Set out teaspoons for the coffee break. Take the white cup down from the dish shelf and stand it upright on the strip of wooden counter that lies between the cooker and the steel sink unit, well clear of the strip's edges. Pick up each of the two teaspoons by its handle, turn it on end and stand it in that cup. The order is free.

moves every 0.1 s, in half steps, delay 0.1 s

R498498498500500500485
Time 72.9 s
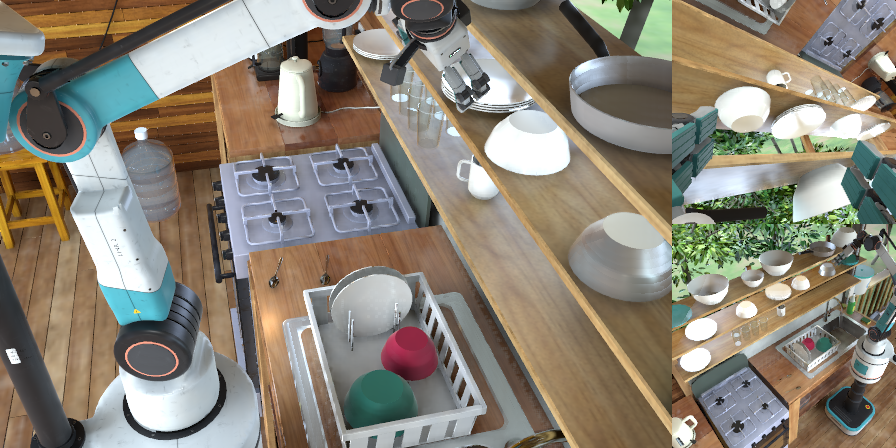C538 R550609483525573563443458571120e422605443

R499504506497496497500
R504516520492488493500
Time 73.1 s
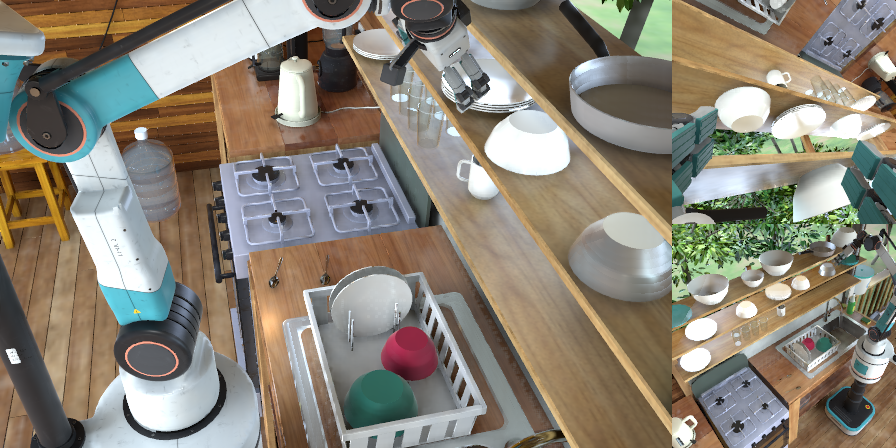C538 R550610484525573563442459570115e422605443

R509528531487480488500
R511536541484476485500
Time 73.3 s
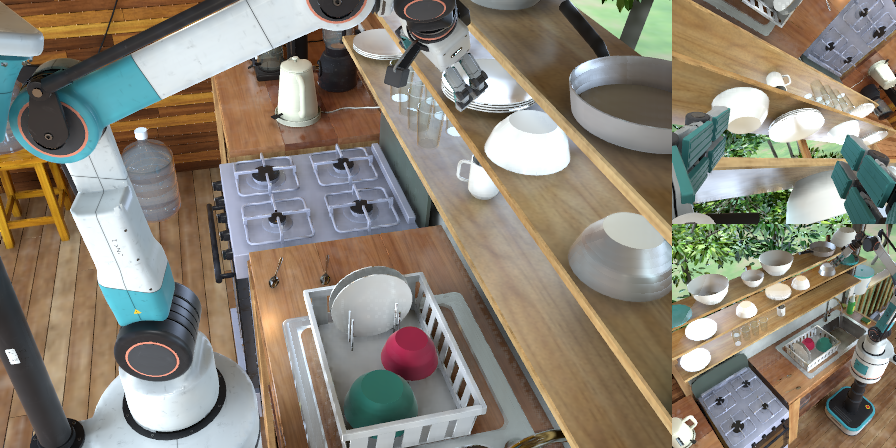C538 R551613487523575561435465567105e424605442

R510540545482474483500
R510540545482472481500
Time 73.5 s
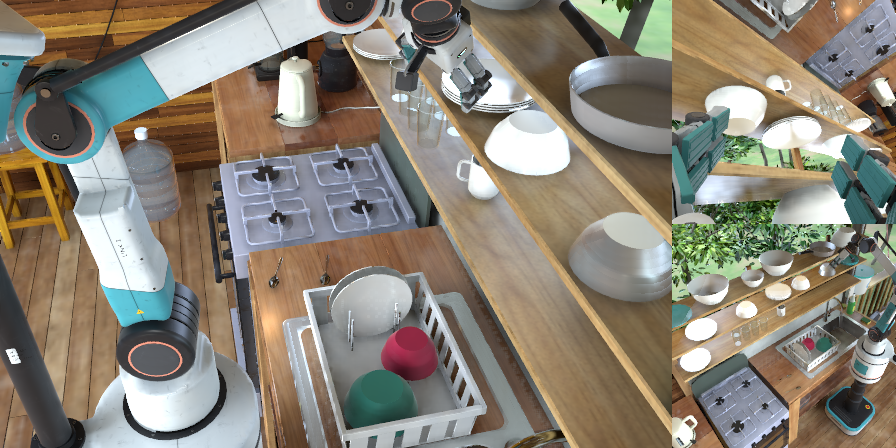C538 R552618492522578558426474563105e425605441

R508540545482474481500
R507542543482474481500
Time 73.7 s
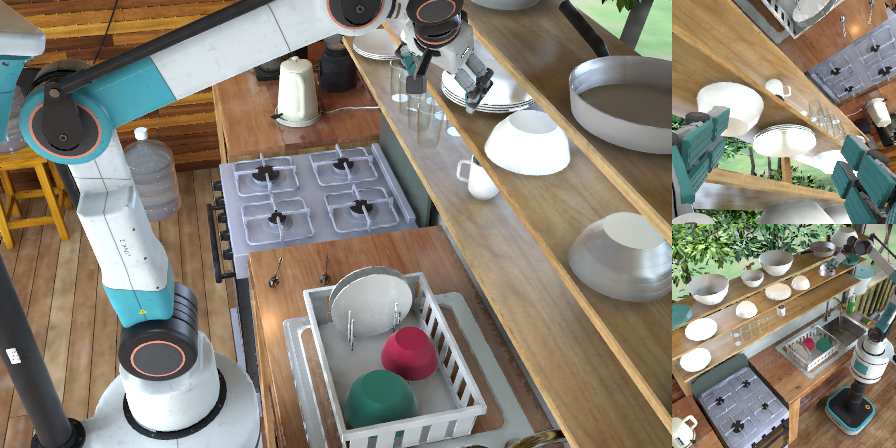C538 R553623498522580555419484556105e426605441

R505542542483474479500
R503542542483476477500
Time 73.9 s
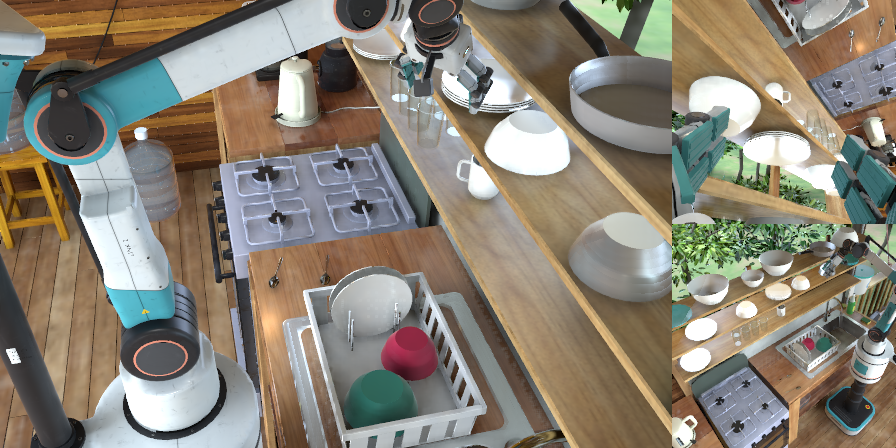C538 R554628503523582552412494548105e427605440

R501542541483476477500
R499540541483476477500
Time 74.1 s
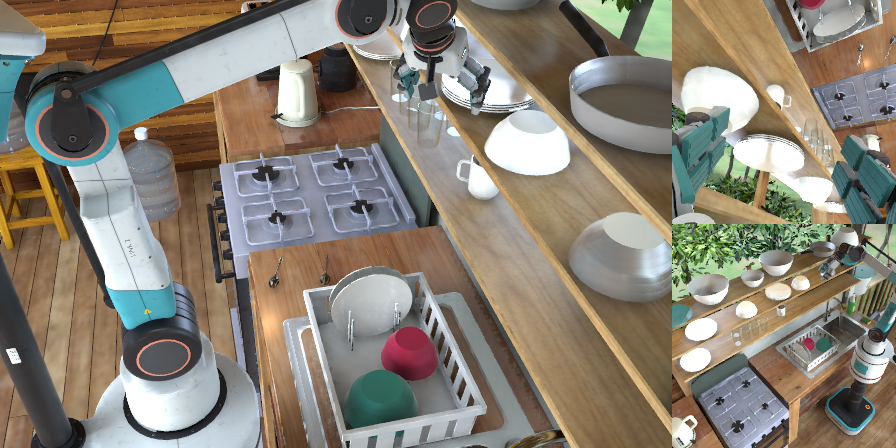C538 R555633508526583549408506540105e426605439

R498542539483476477500
R498542539483478477500
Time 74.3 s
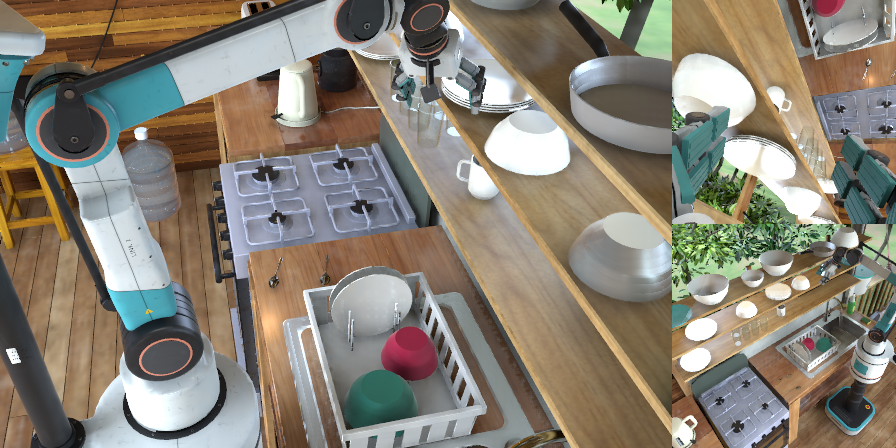C538 R555638513529584545406516530105e426605438

R496542538483478477500
R493542536483476477500
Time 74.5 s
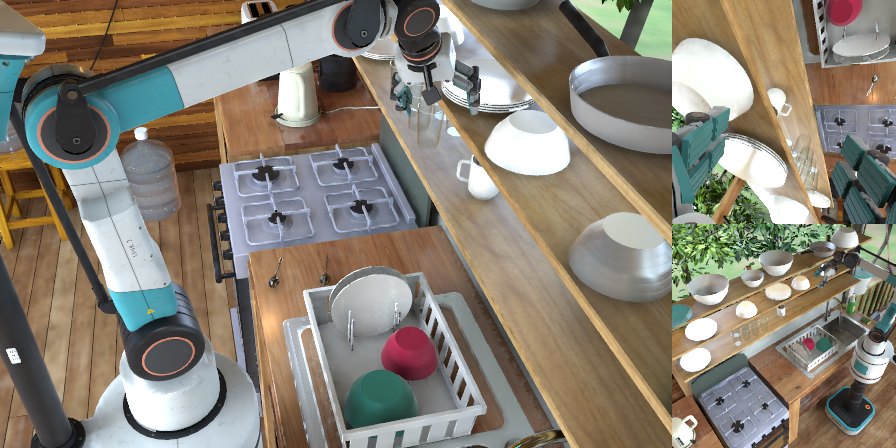C538 R555643517533584542406527521105e426605437

R493542536481476478500
R493542536481478478500
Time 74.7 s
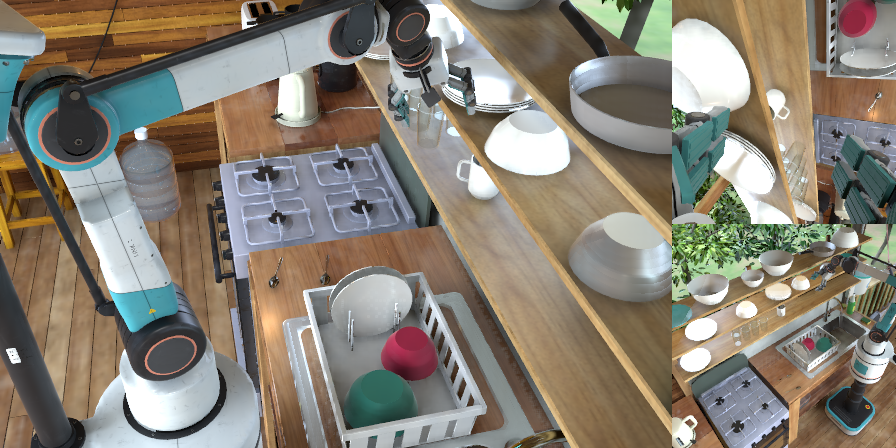C538 R554648522537584539407536510105e426605436

R493542534481478479500
R493542534479478480500
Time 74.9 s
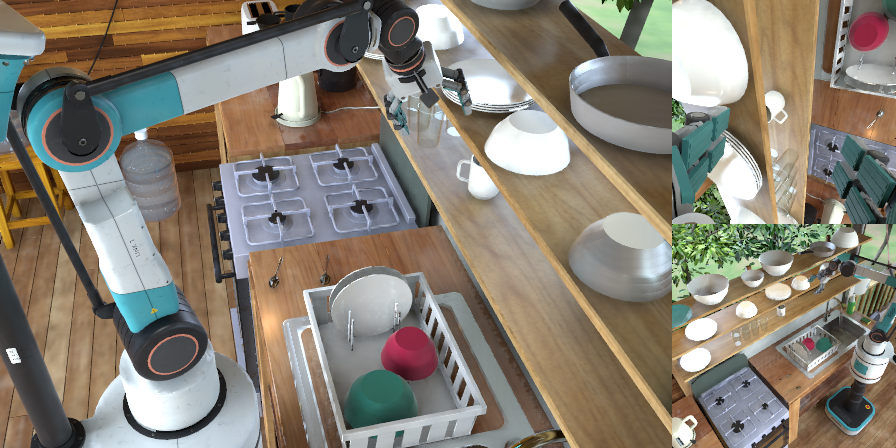C538 R554653526541584536410544499105e427605436

R493544534478478482500
R491544535478476482500
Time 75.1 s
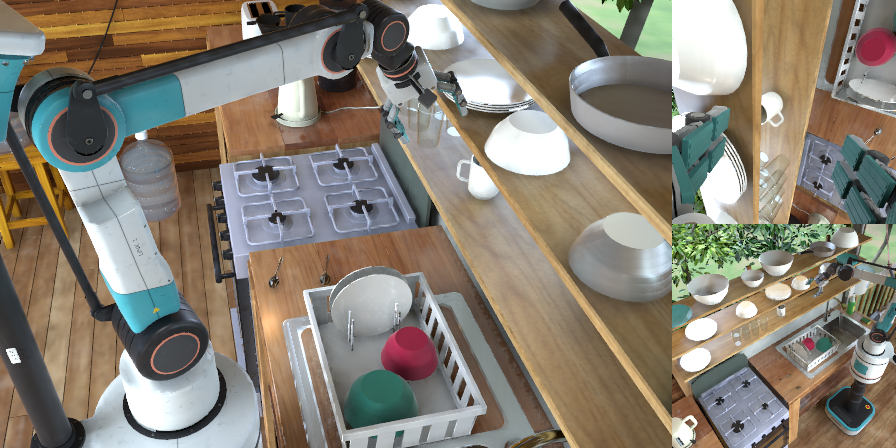C538 R553659530544584533415550487105e428605436

R493542534476476483500
R493542534476478483500
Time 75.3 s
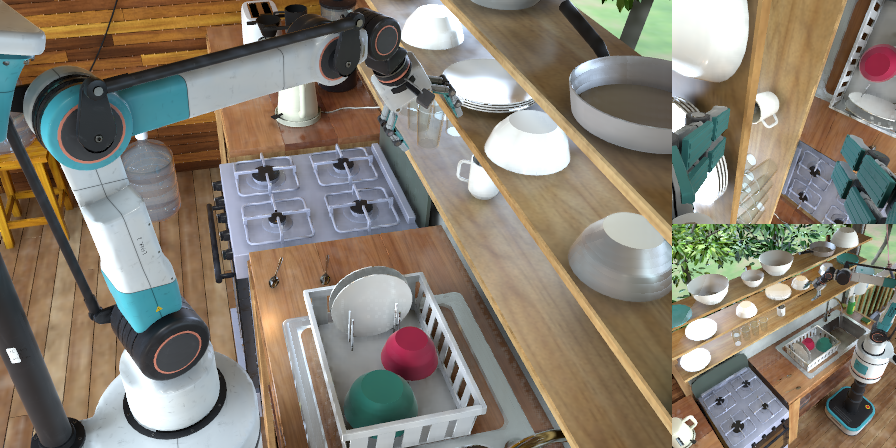C538 R552664534547583529420554474105e430605437

R493542534476478485500
R493542534474478485500
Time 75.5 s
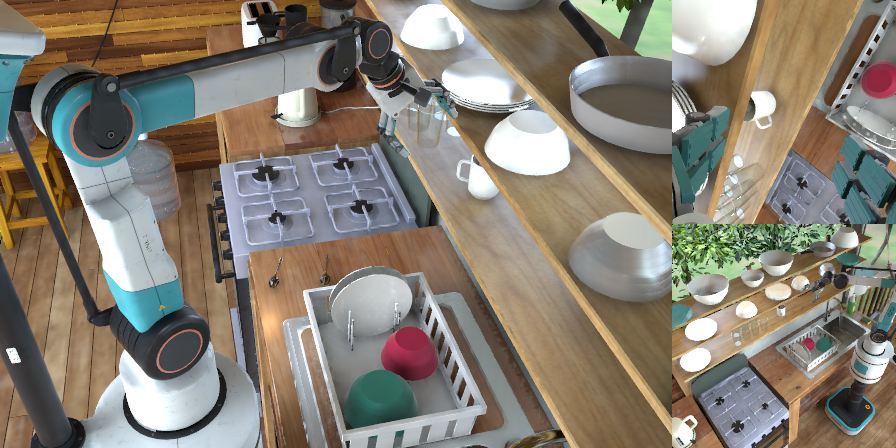C538 R552669539550582526426557463105e433604439

R493542534474478485500
R495542534474478485500
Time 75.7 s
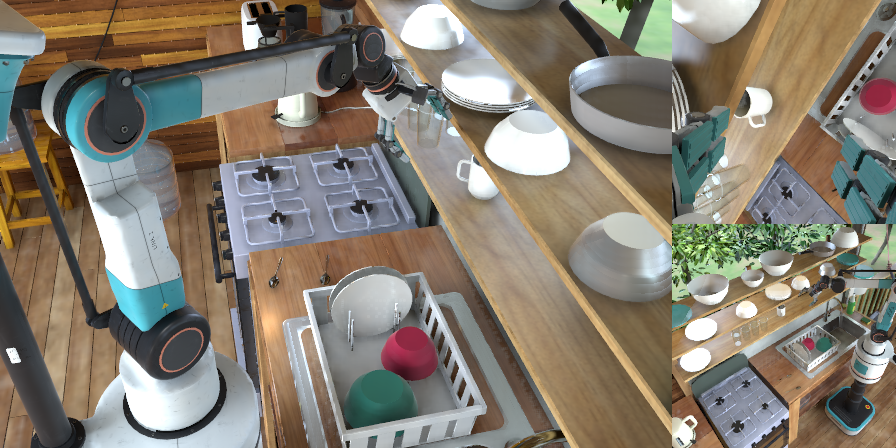C538 R551674543554582522434556451105e436604441

R497540533474478485500
R497540533474480485500
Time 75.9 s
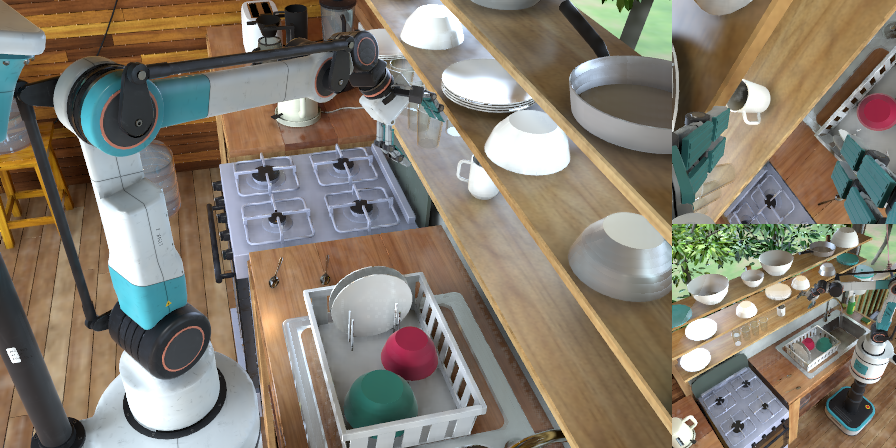C538 R551679547557580518442555440105e439604445

R499540533474480485500
R501540535475480487500
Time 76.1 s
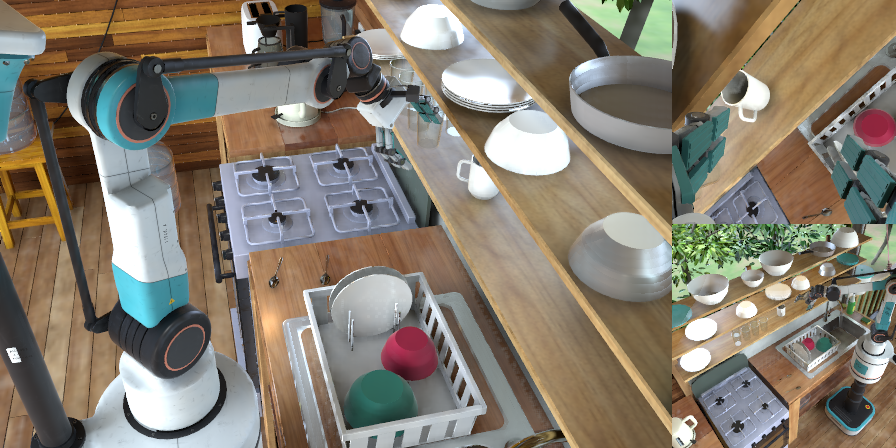C538 R551684551561578515450551430105e442604449

R505540534473480487500
R510538535472480486500
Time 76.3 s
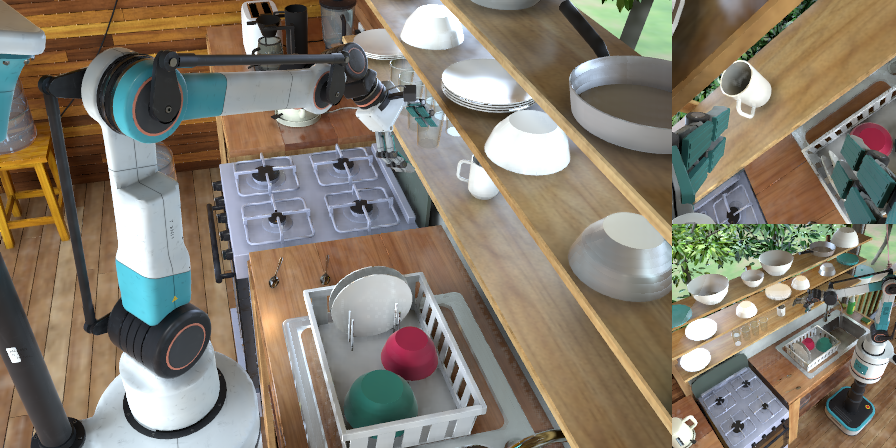C538 R552689555564576511459546421105e445605454

R512538536472480486500
R516538537472480486500
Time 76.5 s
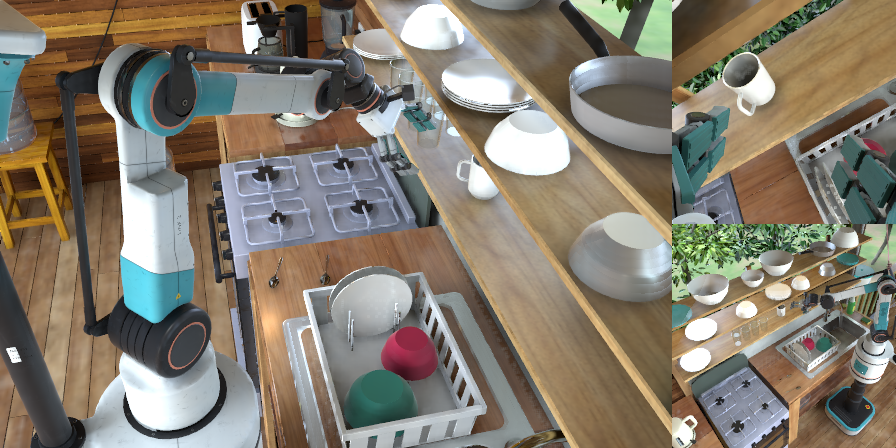C538 R553693560567573508468539414105e449606460

R522536536472482486500
R526534535472482486500
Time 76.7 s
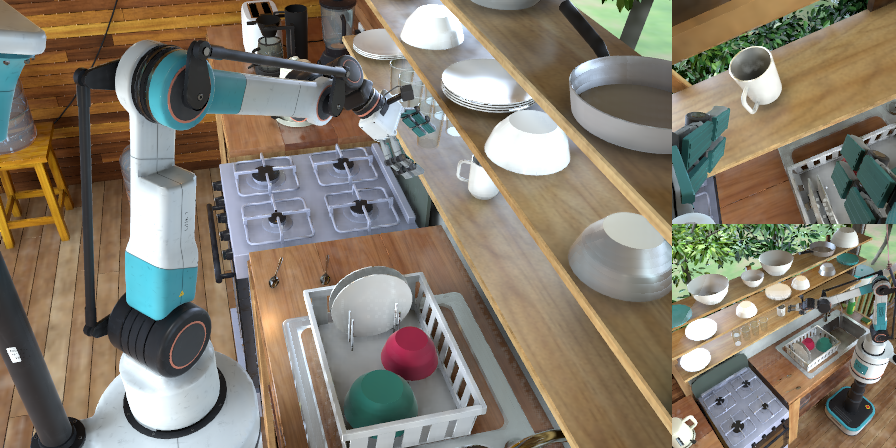C538 R556698564571570505476531408105e452608467

R528534535472482484500
R531534532472482484500
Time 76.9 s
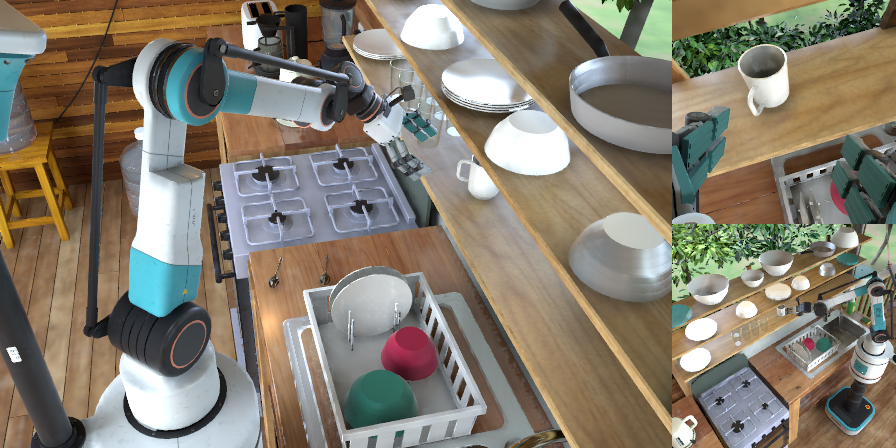C538 R559702569575566503485522404105e456611474

R539532530472482486500
R547532527472482486500
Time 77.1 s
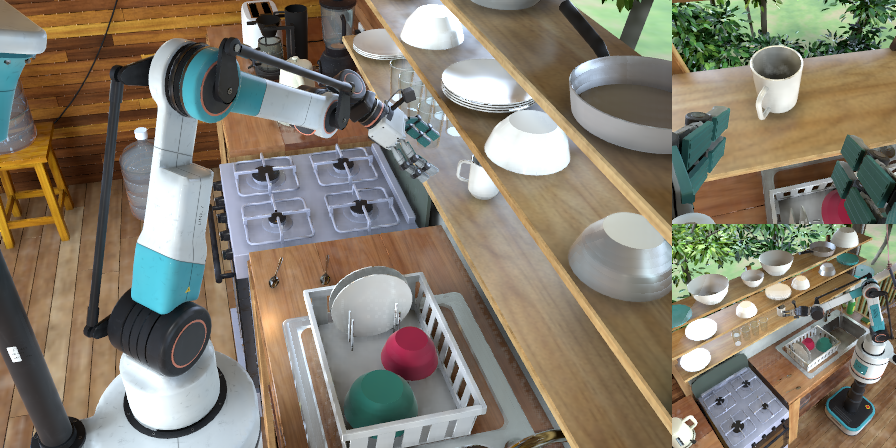C538 R564706573579562501493511401105e460614481

R549528518479488486500
R545522509488492490500
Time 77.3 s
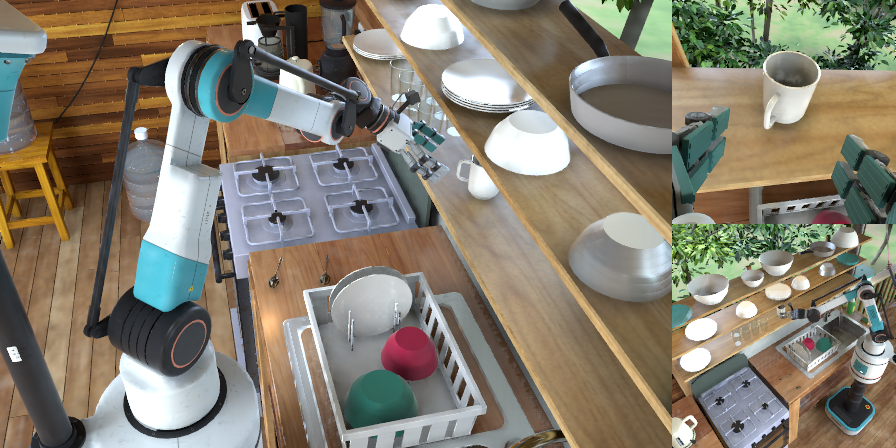C538 R570710575582557500498503400105e464618486

R529510502495496497500
R509500496
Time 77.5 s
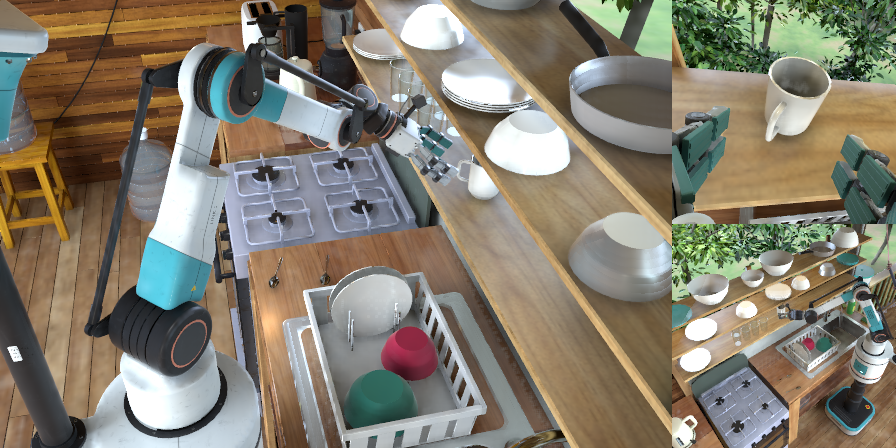C538 R574712576583556500500500400105e466619488

R497496497500500500500
hold
